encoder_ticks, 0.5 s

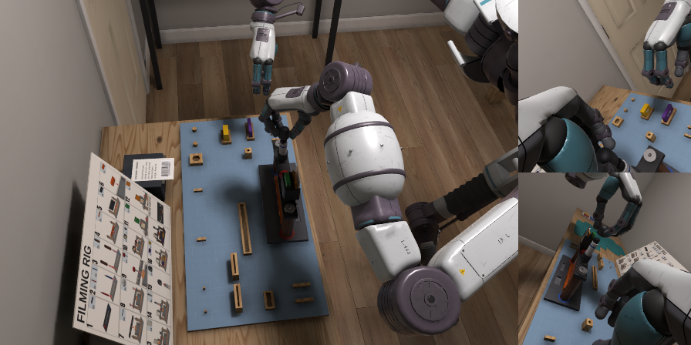R joints 131 74 -104 107 130 -51 -55, 664 -296 186, 7 20 -98, 29 93 21, 28, tips 21 33 153, 34 82 154, 9 83 154. L joints 110 33 -67 122 59 -85 53, 645 -52 259, 5 -2 -100, -86 51 -6, 18, tips 22 -38 153, 34 -76 154, 9 -76 154. Torso joints 405. Base. Camera 828 760 1167, -9 -60 -79, -99 13 1
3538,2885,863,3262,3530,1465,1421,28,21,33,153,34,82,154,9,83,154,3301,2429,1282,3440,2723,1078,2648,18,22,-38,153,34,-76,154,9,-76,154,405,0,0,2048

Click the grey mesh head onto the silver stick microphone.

3538,2886,863,3261,3532,1466,1420,29,21,33,153,34,82,154,9,83,154,3298,2420,1278,3439,2714,1078,2654,3,23,-49,150,33,-71,152,9,-71,152,405,0,0,2048
